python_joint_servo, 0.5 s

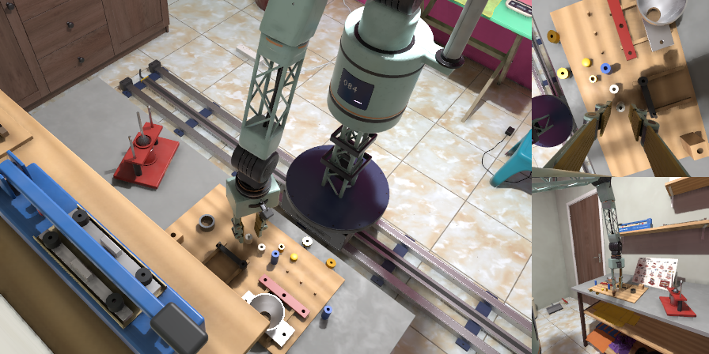R joints -5 56 111 0 13 -58, 739 66 64, 0 0 -100, 89 -45 0, 44. Torso joints 273. Camera 1284 482 1262, -49 -34 -80, -65 76 7
arm.servo_j([-0.092, 0.974, 1.938, 0.004, 0.233, -1.015])
arm.gripper.move(0.044)
torso.move(0.273)

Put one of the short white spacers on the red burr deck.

arm.servo_j([-0.092, 0.996, 1.935, 0.004, 0.210, -1.014])
